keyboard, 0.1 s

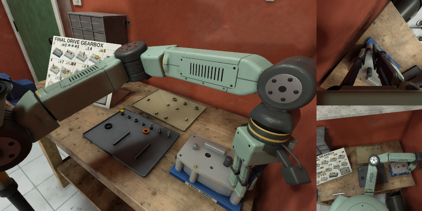R 207 338 212, 3 100 -3, -99 3 -14, 17. Base. Camera 432, 2 54 84, 100 -4 0

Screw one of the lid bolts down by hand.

> f1 x17
